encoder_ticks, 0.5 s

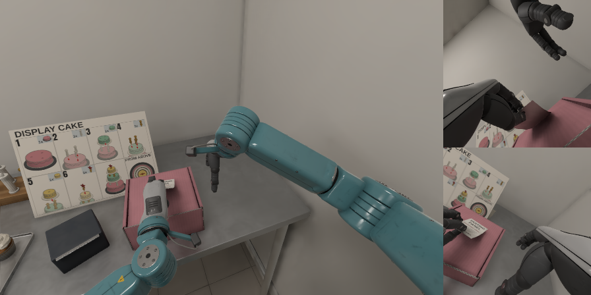R joints 68 19 -57 96 37 -90 61, 556 -53 1061, -2 14 -99, 100 -1 -3, 92, tips 15 -6 124, 21 100 125, 4 100 125. L joints 30 19 -57 104 -56 -68 79, 562 98 1016, 81 12 -57, -56 -9 -82, 0, tips 15 -41 123, 22 -51 125, 4 -53 125. Torso joints 370. Base. Head -9 35. Camera 135 -14 1443, 81 -13 -57, -15 -99 0
2823,2263,1400,3135,2466,1022,2739,92,15,-6,124,21,100,125,4,100,125,2393,2261,1398,3229,1414,1270,2946,0,15,-41,123,22,-51,125,4,-53,125,370,0,0,2048,1947,2444

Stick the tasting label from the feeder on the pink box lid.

2824,2263,1400,3136,2466,1021,2740,92,15,-7,125,21,100,126,4,101,125,2367,2264,1368,3198,1364,1266,3007,0,15,-49,120,21,-44,122,5,-49,123,369,0,0,2048,1947,2444
